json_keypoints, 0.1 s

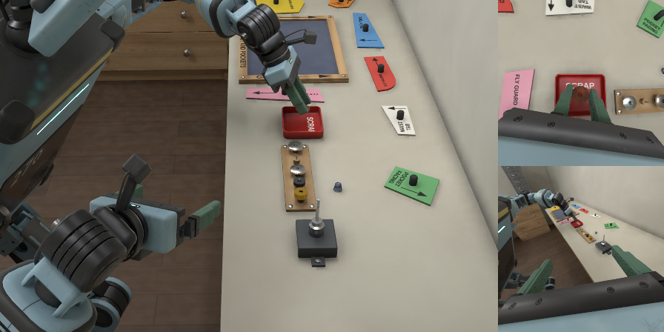R 465 -195 270, 9 93 -36, 100 -7 6, 110. L 485 453 56, 49 4 -87, 10 -100 0, 31. Base. Camera 810 -883 884, -26 77 -59, 95 32 -1
{"right": {"points": [453.9, -306.2, 312.5, 400.3, -189.7, 265.7, 529.7, -199.5, 273.9]}, "left": {"points": [426.1, 447.4, 160.4, 487.7, 427.6, 56.2, 482.8, 478.0, 56.0]}, "base": [0.0, 0.0, 0.000]}

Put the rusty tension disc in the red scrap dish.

{"left": {"points": [425.9, 446.7, 155.5, 485.9, 442.2, 51.3, 484.0, 462.1, 51.2]}, "base": [0.1, -0.1, 0.000]}
